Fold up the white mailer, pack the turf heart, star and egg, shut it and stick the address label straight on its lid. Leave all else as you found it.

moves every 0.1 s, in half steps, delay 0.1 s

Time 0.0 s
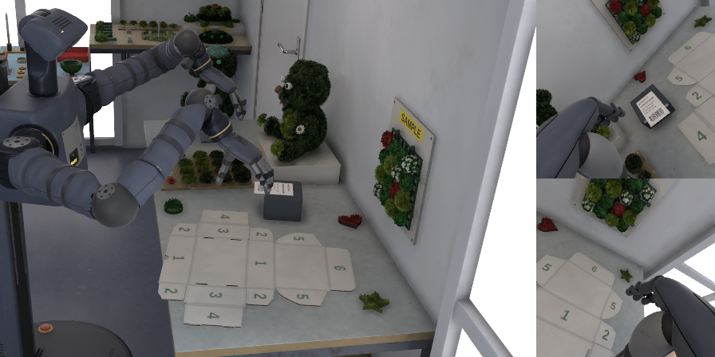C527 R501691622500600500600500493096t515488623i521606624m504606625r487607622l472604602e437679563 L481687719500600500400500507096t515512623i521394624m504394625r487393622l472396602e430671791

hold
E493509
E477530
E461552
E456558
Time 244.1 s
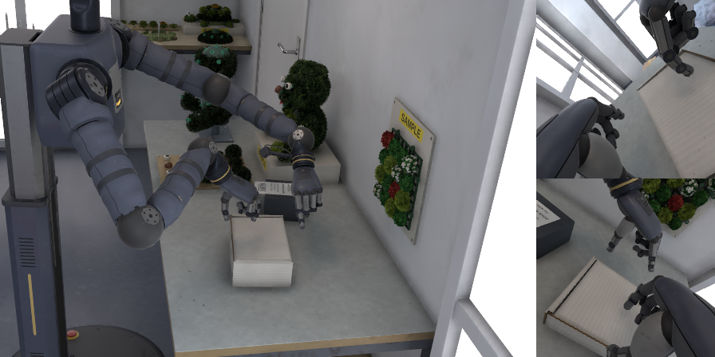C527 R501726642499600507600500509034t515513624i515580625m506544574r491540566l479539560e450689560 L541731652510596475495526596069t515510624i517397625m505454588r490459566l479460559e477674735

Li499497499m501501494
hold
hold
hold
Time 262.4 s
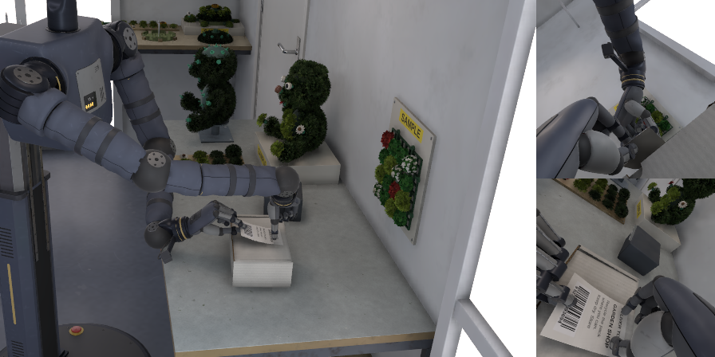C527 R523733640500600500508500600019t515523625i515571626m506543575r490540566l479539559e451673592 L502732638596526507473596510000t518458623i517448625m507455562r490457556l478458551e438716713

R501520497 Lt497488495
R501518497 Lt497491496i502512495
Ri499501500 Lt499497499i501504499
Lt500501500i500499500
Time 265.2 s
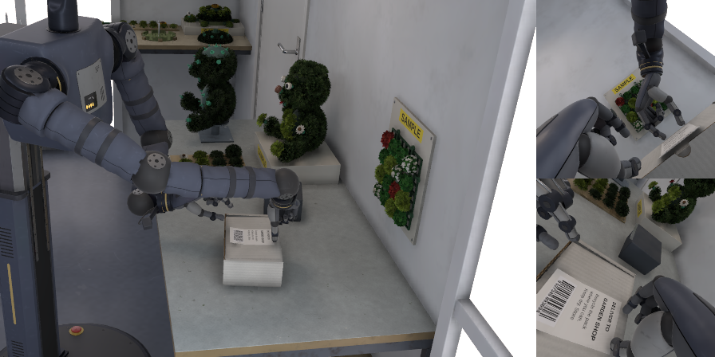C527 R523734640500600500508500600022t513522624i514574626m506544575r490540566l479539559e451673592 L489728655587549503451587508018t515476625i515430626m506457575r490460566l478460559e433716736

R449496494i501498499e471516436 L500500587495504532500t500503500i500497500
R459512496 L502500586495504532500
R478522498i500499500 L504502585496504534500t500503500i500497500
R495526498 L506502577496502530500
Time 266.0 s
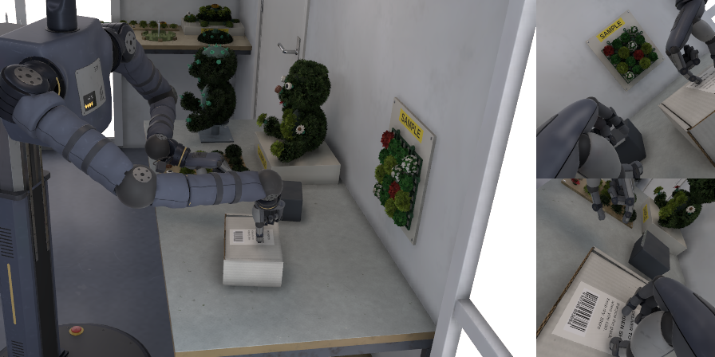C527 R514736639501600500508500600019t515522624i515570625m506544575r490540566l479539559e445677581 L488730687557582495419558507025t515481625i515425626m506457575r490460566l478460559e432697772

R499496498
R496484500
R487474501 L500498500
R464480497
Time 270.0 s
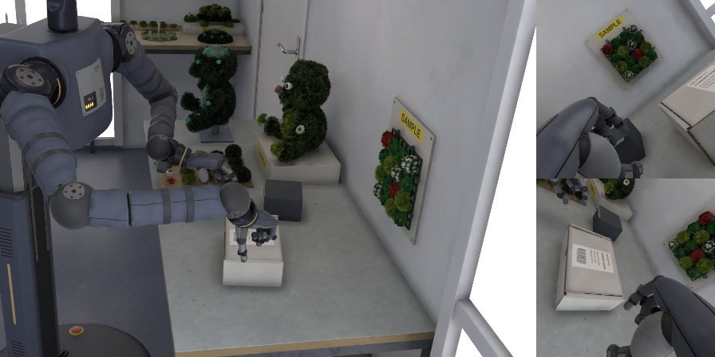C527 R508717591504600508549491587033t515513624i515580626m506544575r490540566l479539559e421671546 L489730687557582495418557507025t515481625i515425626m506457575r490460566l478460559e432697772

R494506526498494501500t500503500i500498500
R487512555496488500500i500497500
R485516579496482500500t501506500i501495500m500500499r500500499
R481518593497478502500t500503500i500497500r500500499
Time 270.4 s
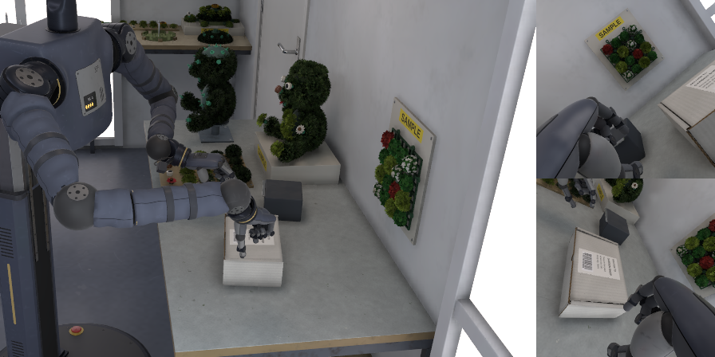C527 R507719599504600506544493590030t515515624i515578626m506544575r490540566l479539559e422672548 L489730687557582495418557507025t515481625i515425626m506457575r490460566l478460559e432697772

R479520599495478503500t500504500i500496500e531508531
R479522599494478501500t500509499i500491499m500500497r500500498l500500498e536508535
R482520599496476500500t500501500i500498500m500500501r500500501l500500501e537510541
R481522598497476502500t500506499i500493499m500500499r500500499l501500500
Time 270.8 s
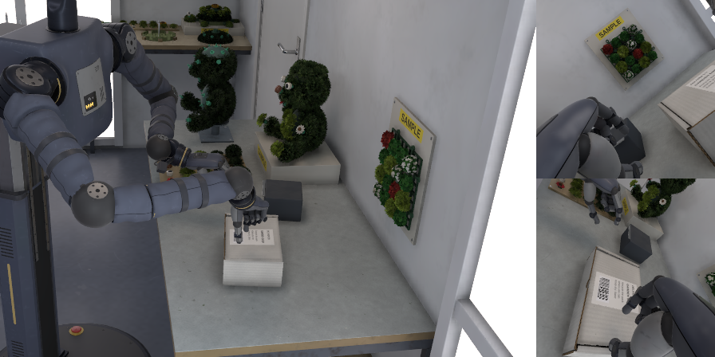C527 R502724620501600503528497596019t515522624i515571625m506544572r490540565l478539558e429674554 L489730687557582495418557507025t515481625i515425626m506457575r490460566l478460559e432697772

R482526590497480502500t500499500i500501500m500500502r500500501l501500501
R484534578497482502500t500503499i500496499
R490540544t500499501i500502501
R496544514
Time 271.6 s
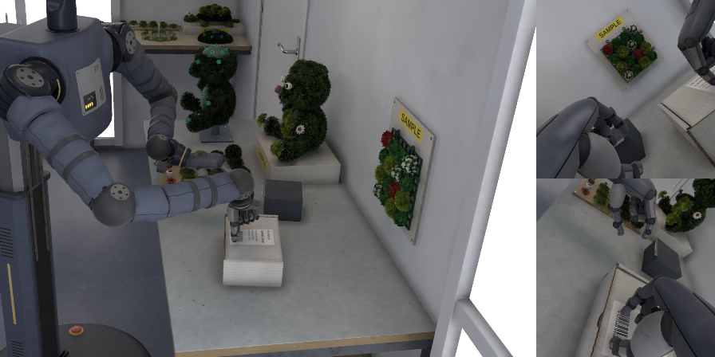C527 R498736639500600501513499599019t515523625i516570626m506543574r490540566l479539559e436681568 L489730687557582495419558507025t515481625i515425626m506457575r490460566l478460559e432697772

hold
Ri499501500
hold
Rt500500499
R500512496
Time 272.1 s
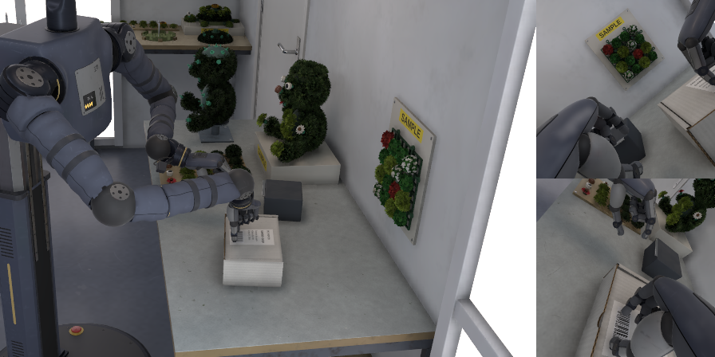C527 R498736639500600501513499599019t515522625i515570625m506543574r490540566l479539559e436681568 L489730687557582495419558507025t515481625i515425626m506457575r490460566l478460559e432697772

R501496497i499502500
R502476499
R502454499t500500501i500501500
R500444491500502500500t500498501i500501500e504470479
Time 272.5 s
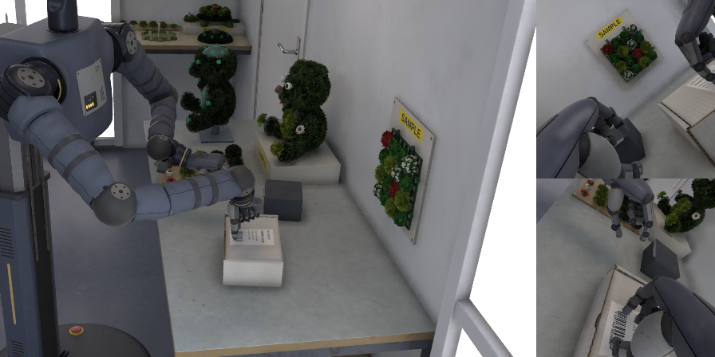C527 R499733639500600500513500599020t515522624i514572625m507543574r490540566l479539559e436680567 L489730687557582495418557507025t515481625i515425626m506457575r490460566l478460559e432697772

R501452461502510499500
R503466427503518498500t500497500i500503500
R504476408506524499500
R506484403506524499500t500497500i500503500
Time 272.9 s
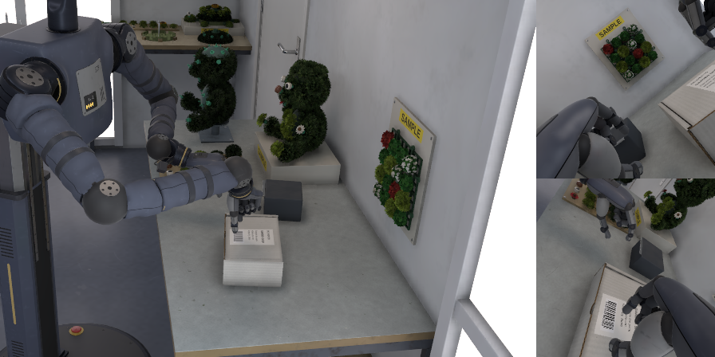C527 R499723628501600502522498597023t515520625i515574626m507543574r490540566l479539559e433675559 L489730687557582495418557507025t515481625i515425626m506457575r490460566l478460559e432697772

R506486403503524498500t500497500i500503500
R506484408503526498500t500497500i500503500
R504484408504526500500t500496500i500503500e454484459
R505486410504524500500i500503500e459480463
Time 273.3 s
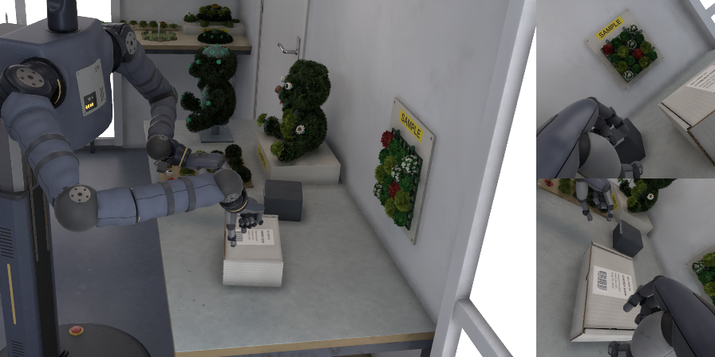C527 R500720607503600505541494591028t514517625i515577626m506543574r490540566l479539559e422674548 L489730687557582495418557507025t515481625i515425626m506457575r490460566l478460559e432697772

R505488422503520498500t500497500
R504492441502514499500
R501496469500508500500
R501498493
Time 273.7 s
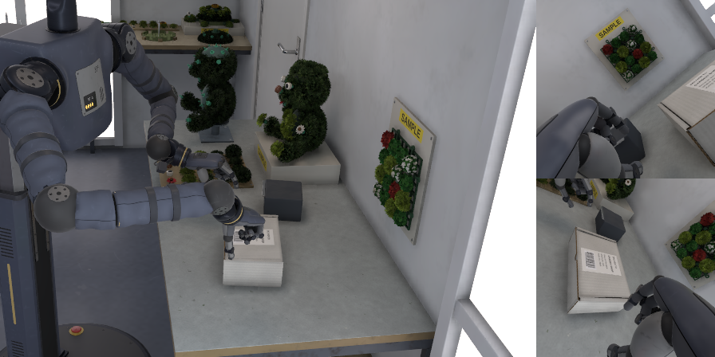C527 R501718592505600507553491585033t514514625i515580626m506543574r490540566l479539559e414671542 L489730687557582495418557507025t515481625i515425626m506457575r490460566l478460559e432697772

R500500500500500500500t501500500
hold
hold
hold
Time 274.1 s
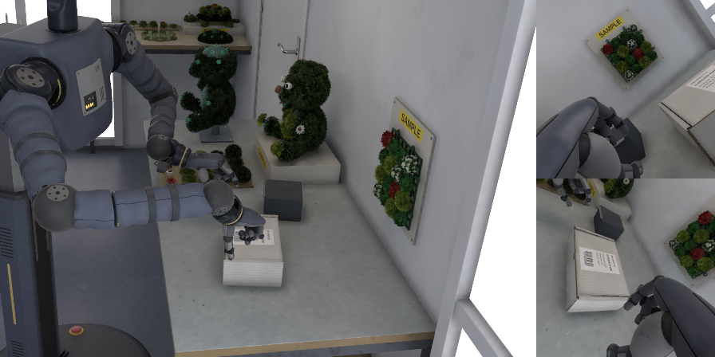C527 R501717592505600507553491584033t515514625i515580626m506543574r490540566l479539559e414670542 L489730687557582495418557507025t515481625i515425626m506457575r490460566l478460559e432697772

hold
hold
hold
hold
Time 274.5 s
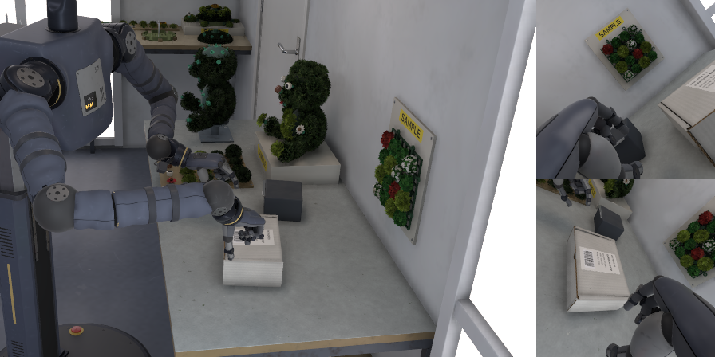C527 R501717592505600507553491584033t515514625i515580626m506543574r490540566l479539559e414670542 L489730687557582495418557507025t515481625i515425626m506457575r490460566l478460559e432697772

hold
hold
hold
hold
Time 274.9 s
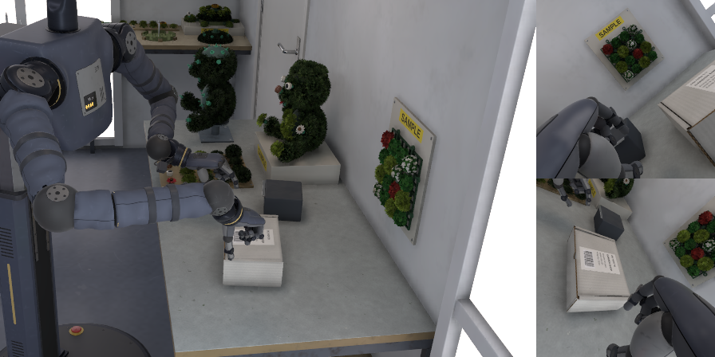C527 R501718592505600507553491584033t515514625i515580626m506543574r490540566l479539559e414670542 L489730687557582495418557507025t515481625i515425626m506457575r490460566l478460559e432697772

done
